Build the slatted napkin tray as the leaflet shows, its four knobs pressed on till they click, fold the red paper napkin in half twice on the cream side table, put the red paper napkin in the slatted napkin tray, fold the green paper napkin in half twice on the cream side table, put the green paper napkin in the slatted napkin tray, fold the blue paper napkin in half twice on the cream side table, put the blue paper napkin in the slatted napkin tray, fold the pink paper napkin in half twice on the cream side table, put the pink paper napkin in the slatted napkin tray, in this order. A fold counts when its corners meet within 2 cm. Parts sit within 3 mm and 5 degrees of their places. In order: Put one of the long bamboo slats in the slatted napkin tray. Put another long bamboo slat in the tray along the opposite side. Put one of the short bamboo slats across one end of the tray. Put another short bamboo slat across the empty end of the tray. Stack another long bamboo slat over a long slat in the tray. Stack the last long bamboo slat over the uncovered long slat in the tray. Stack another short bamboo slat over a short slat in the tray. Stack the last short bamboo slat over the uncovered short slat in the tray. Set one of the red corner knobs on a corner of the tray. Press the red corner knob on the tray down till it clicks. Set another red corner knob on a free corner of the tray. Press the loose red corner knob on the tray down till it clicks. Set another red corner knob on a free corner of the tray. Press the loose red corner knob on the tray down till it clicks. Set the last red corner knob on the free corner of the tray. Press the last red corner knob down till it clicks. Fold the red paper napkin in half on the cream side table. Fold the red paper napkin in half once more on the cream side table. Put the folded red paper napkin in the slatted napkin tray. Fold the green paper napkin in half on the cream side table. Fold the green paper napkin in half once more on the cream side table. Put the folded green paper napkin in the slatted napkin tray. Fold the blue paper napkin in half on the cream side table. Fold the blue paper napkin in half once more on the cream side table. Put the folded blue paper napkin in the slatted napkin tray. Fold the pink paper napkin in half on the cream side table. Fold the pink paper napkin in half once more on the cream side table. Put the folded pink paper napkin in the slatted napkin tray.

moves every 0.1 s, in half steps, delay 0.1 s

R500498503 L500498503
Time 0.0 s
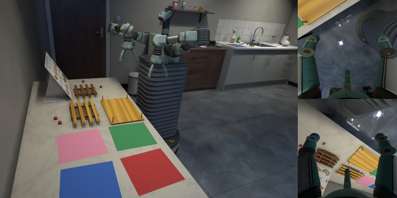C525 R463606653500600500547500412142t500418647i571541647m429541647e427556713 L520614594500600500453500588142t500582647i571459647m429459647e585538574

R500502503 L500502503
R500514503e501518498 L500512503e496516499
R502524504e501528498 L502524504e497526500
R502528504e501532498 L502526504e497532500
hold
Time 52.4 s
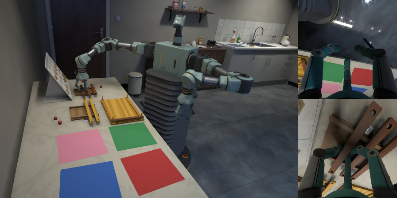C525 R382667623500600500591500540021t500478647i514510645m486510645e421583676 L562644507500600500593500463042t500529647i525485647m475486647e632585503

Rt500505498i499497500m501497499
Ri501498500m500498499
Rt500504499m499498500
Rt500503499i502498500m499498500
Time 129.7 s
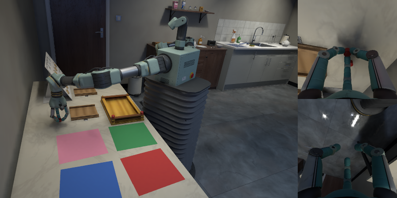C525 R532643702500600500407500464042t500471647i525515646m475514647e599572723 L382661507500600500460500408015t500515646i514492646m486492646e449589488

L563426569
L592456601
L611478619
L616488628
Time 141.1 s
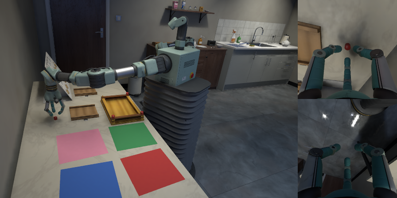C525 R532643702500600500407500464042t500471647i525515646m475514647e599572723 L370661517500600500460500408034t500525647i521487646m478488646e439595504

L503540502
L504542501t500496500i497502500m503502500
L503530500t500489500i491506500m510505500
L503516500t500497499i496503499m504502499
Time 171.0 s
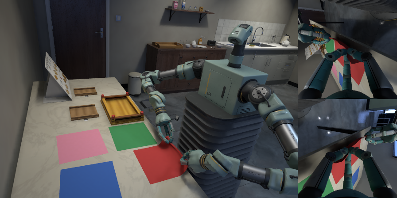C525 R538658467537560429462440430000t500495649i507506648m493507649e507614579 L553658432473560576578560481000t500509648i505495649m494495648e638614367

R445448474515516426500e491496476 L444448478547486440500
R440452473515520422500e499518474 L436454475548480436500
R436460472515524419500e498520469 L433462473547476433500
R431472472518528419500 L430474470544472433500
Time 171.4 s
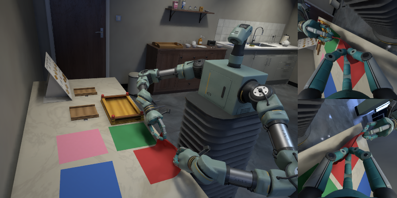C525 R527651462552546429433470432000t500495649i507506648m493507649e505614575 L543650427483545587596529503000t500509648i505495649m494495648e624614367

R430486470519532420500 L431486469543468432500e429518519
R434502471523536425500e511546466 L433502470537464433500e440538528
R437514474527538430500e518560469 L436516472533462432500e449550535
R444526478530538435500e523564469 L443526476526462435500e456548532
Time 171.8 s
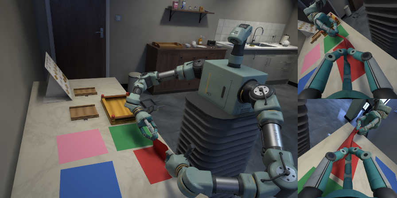C525 R516651457555533423417511446000t500495649i507506648m493507649e506619570 L532651422480533592596488525000t500509648i505495649m494495648e614619371

R448532479531536441500e520552470 L449532478522462437500e461536529
R456534482534534448500e516542472 L455534480516466442500e467528525
R462536484534532453500i491492494e509526474 L460536483512468444500e469528525
R468534486534530461500 L468534486508472449500e472528524
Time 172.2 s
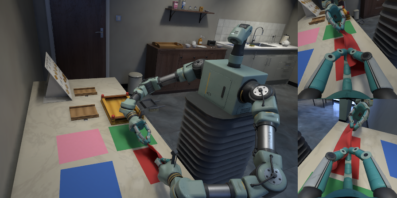C525 R509656454550532420416542464000t500495649i507506648m493507649e509627565 L525656419474532591583458538000t500509648i505494649m494496648e609624375

R473532490533526465500 L473532490504474451500e475526524
R474528491533524469500 L477530491500476456500e477520521
R480526493530520473500 L482526491498480459500e477510515
R485518497521514481500 L488518493499486472500
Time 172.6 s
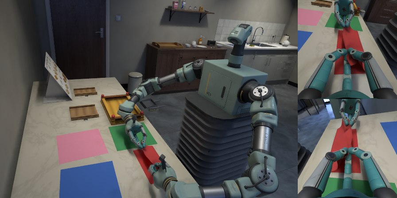C525 R504662452545538419423562486000t500495649i507506648m493507649e508625563 L520662417471538588563438547000t500509648i505494648m494496648e606628378

L494508498499492484500
hold
hold
hold
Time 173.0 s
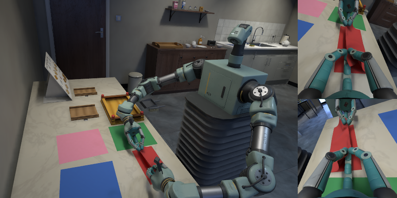C525 R503663452545540420426566491000t500495649i507506648m493507649e507624562 L519663416471540587556434549000t500509648i505494648m494496648e605628378

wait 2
R502498501
R498502499505502496500 L500500500499498494500
R488508496513508490500e500504480 L492508497497494483500
R484514495521510485500e497502473 L486514495497490473500
R484516495522510484500 L486516495497490473500
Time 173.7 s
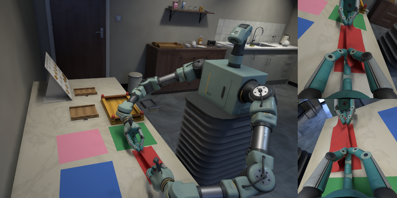C525 R501665452544543421429570499000t500495649i507507648m493507649e507624560 L518665416472543586548429552000t500509648i505494648m494496648e603627378

R490512497517508487500t500509495i492493494m509492494 L492512497498492479500t500490495i491508494m510506494
R496502499510504493500t500502497i498496496m503495496 L498502499t500497497i498504496m503502496
R499492502t500492498i505500498m495500498 L502494501499498494500t500505498i506499498m495498498
R502488501t500489498i508502499m492502498 L502488501t500508498i510497498m492496498
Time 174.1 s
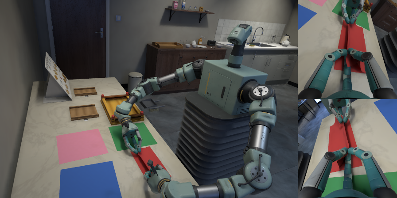C525 R500666451544546423432573505002t500492648i507506646m492506647e506623558 L517666415473546585542426553001t500510647i506495647m493496647e601626378

R501488508t500489498i509503500m492503499 L504488495t500509499i510496499m491495499
R495492521t500494500i505503501m495502500 L509490484t500505500i506497500m494497500
R486494539 L517494467m498499501e502502501
R477496555 L525496449e504504501
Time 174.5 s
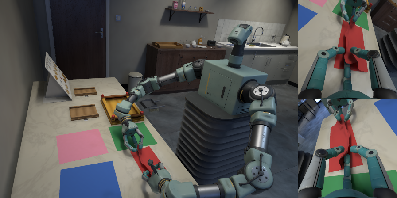C525 R499665454544546423432573505019t500482647i515509647m485508646e506622560 L518665413473546585542426553019t500518646i515492646m485492646e602625378

R472494569 L532494437e504506501
R469488576e510504544 L536490427e504500498
R473468574500500503500t500493500i506503500m493504501 L534468433498500499500t500508500i507496501m493496500e506490492
R482430564500498507500t500485500i513508500m486508501 L529434447494500501500t500516500i515492501m486491500
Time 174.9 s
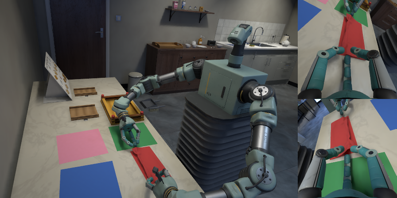C525 R494664465544546423432573505021t500481647i516509647m484509647e507622568 L523664401473546584542426553021t500519647i516491646m484491647e604625377

R503412550499494522500t500486500m487508500 L519414481480504500500t500519500i517490500m483490500
R534426535497486545500i509505500 L507430528457508498500
R564460525496480566500 L499464569433514493500
R581488518496472579500 L493494597419518492500
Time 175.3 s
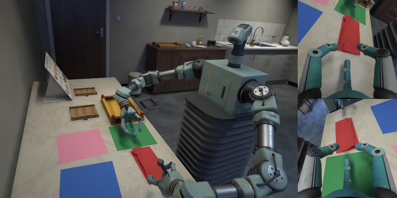C525 R499653472536556425415553499050t500467647i528517647m471517647e507614579 L525654404478566571543441568059t500538647i532481646m468481647e608618372

R586496514497468585500 L489508609413520490500
R588502513499464586500 L487514612412522487500
R585502513500460584500 L487516612414522486500
R585504513497454582500 L487516605417524484500e363456558
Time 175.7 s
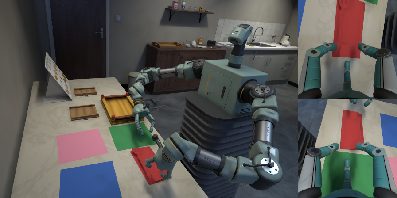C525 R511654474522568430403514482050t500467647i529517647m471517647e508611585 L523657419489592538549471582060t500538647i533481646m467481647e596611374

R578502513493448577500 L491514593426522485500
R573504512488442570500 L493510574442518487500
R569502511484436565500 L496506549460512490500
R566504512479434562500 L498502526
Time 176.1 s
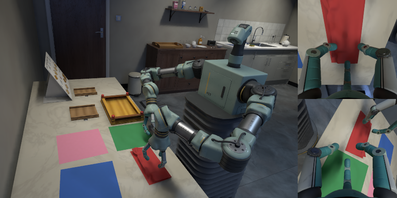C525 R522654476514572432416472454050t500467647i529517647m471517647e509613586 L522659431499600503557498582060t500538647i533481646m467481647e577604384

R563504509478432561500
R561504508474432558500
R561504508473432560500
R560504510473434560500 L503498500
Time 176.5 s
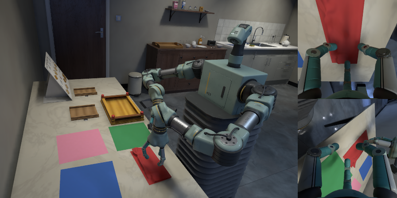C525 R532655478517567428453441434050t500467647i529517647m471517647e512616589 L522660432500600500558500582060t500538647i533481646m467481647e574603386

R559504511472436561500
R557502510472440559500
R551502508474446553500
R540502507479458542500
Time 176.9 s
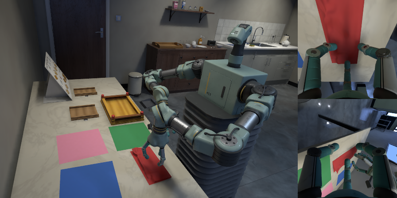C525 R542656479521562425500423436050t500467647i529517647m471517647e515618592 L522660432500600500558500581060t500538647i533481646m467481647e574603386

R526500505486472529500
R516500502
hold
hold
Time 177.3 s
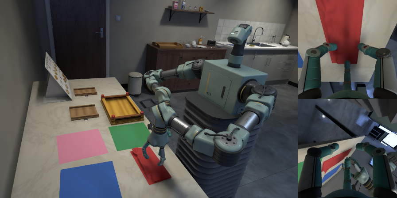C525 R545656480523560423517420442050t500467647i529517647m471517647e515619593 L522660432500600500558500582060t500538647i533481646m467481647e575603386

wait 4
L504498498
R504496498
hold
hold
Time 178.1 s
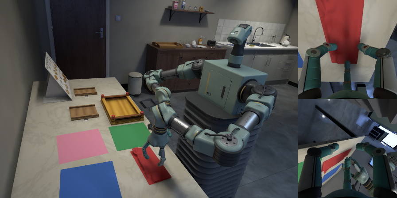C525 R545656479523560423517420442050t500467647i529517647m471517647e515619593 L522660432500600500558500581060t500538647i533481646m467481647e575603386

hold
L498512499500498500500
L497528498
L495542496
L495546496500498500500
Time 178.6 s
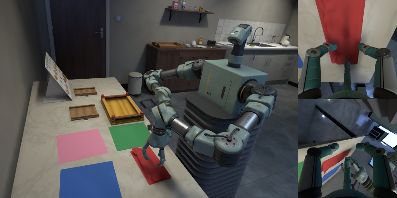C525 R545656479523560423517420442050t500467647i529517647m471517647e515619593 L521663432500600500557500582060t500538647i533481646m467481647e575606386

L497540498
L500532497
L501518498
L503508500
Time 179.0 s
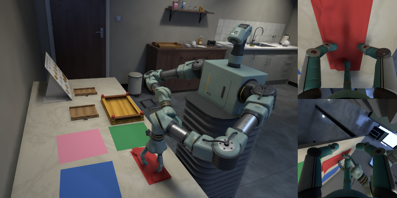C525 R545656479523560423517420442050t500467647i529517647m471517647e515619593 L520669431500600500557500582060t500538647i533481646m467481647e575610387

L503500500500508500500
L506500499500520500500e503514502
L510500497500538500500
L511500496500554500500
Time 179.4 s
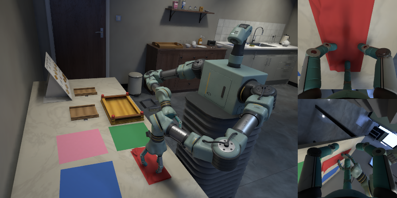C525 R545656479523560423517420442050t500467647i529517647m471517647e515619593 L521670431500600500561500579060t500538647i533481646m467482647e576611388

R501498498 L512500494500564500500
L514500495500572500500m499498500
L514500498500574500500
L513500500500576500500e510522503
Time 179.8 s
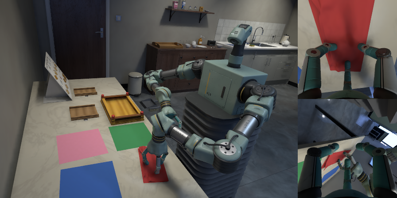C525 R545656479523560423517420442050t500467647i529517647m471517647e515619592 L522670430500600500585500553060t500538647i533481646m467482646e577613387

L512500501500576500500i501501501e509524504
L513500502500576500500e508524506
L514500505500576500500
L514500508500576500500
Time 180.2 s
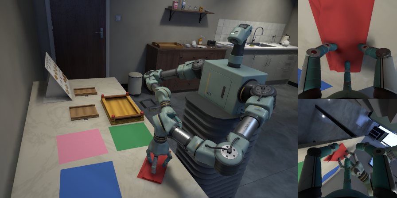C525 R545656479523560423517420442050t500467647i529517647m471517647e515619592 L524670431500600500600500507060t500538646i532481647m467481646e579616387

L513500510500576500500
R504498498 L514500511500576500500m500501500
R510502483 L513500512500572500500e501518508
R520508463 L513500512498568499500i502500500e500520510
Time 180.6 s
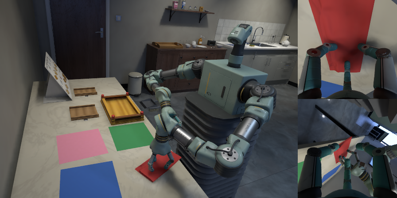C525 R545656479523560423517420442050t500467647i529517647m471517647e515620592 L525670432499600500596501471060t500538646i532481647m467481646e580618388

R532520434500502500500 L512500511498554499500
R537532416500508500500 L511500508498542499500
R532550419500520500500 L508500506500524500500m500499500
R522560437500532500500 Li502500501
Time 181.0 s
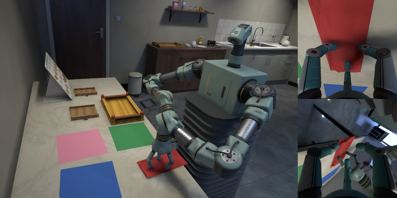C525 R549660469521560423516420442050t500467647i529517647m471517647e515631578 L527670434500600500583500444060t500538646i533481646m467482646e580620388

R510558463500536500500 L504500501500504500500
R504546481500530500500 Lm501499500
R500528493499520502500
hold
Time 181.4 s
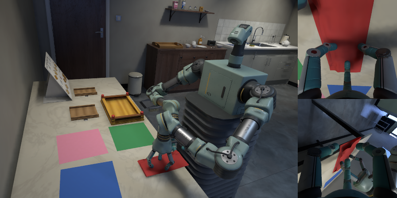C525 R551669462508560421505420440050t500467647i529517647m471517647e525645574 L527670434500600500581500441060t500538646i533481647m467481646e580620388

Lm500501500
hold
hold
R504496488
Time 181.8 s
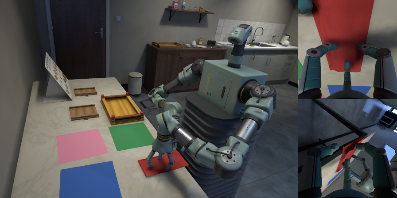C525 R550671462505560420504420440050t500467647i529517647m471517647e526646575 L527670434500600500581500441060t500538646i533481647m467481646e580620388

R506496475
R513496462
R515498459t500505500i496498500m504498500
R517498467t500506500i495497500
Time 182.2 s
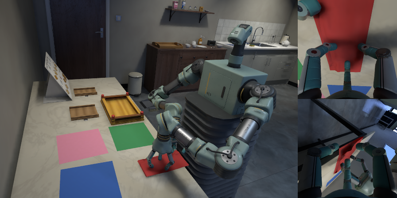C525 R552670457505560420504420440049t500468647i528516647m472517647e526648569 L527670434500600500581500441060t500538646i533481647m467481646e580620388

R513498480t500506500i495497500m504497500
R508496489t500506500i495497500m504497500
R508496493t500506500i495497500m504497500
R508496493t500506500i495497500m504498500
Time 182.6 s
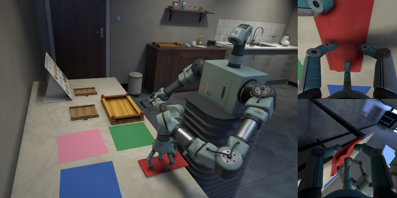C525 R553670454505560420504420440035t500476647i522513647m477513647e526649565 L527670434500600500581501441060t500538646i533481647m467481646e580620388

R508496493t500506500i495497500m504498500
R506498495t500506500i495497500m504498500 Li502500500
R505498496t500506500i495497500m504498500
R503498500t500506500i495497500m504498500
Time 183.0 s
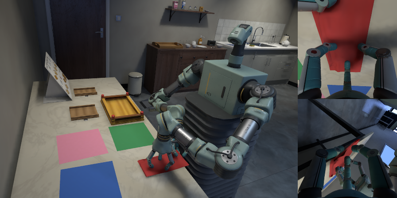C525 R554670453505560420504420440022t500484647i516509647m481511647e527650564 L527670434500600500581501441060t500538646i533481646m467481646e580620388

R503496502t500506500i495497500m504498500
R502496504t500506500i495497500m504497500
R499496504t500506500i495497500m504497500
R498496506t500506500i494497500m505497500 Lm499500501
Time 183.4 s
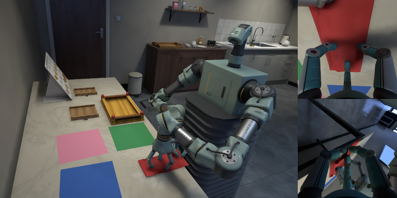C525 R554670453505560420504420440009t500491647i511506647m486508647e527650564 L527670434500600500581500441060t500538646i533481646m467481646e580620388

Rt500506500i494497500m505498500 Li501500501
R498496506t500506499i494496499m505498500
Rt500507499i493495499m505497500
Rt500504498i496497497m505496499 Lm499499500
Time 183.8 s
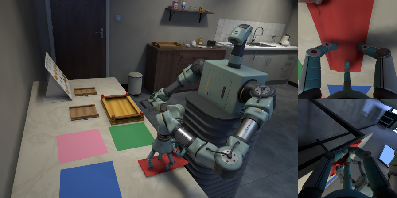C525 R554670454505560420504420440003t500494649i508506650m490506648e526649565 L527670434499600500581501441060t500538646i533481647m467481647e580620388

Ri497497497m506496499 Li501500500
hold
Rt500509496i490493495m507496496
Rt500512495i487491494m510494494
hold
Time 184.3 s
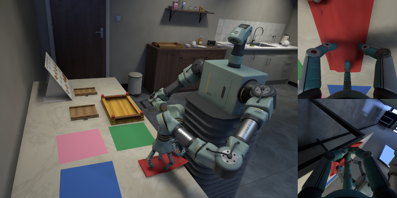C525 R553670454505560420504420440002t500494649i508506649m491507649e526649565 L527670434500600500581501441060t500538646i533481647m467481646e580620388

hold
Li500499500
Ri488491493
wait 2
R498490499503500492500 Li500500501
R494480498507500483500
R486466495511500468500
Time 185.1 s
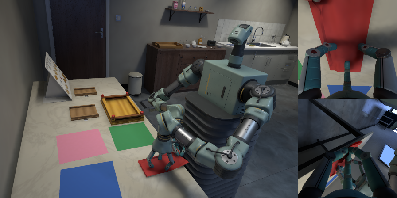C525 R553668454508561421500421438002t500494649i507506649m491507649e525648564 L527670434500600500581500441060t500538646i533481647m467481647e580620388

R480454493515500456500
R474448488518500446500
R468442486518502439500
R463446483516504437500 Lm499500501
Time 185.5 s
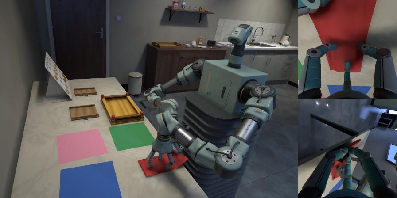C525 R550662452524564427480429432002t500494649i507506649m491507649e515637561 L527670434500600500581501441060t500538646i533481647m467481647e580620388

R460448483514506438500
R462456484512506444500m510493494
R463464485510506450500
R468472486508506456500 L498490496
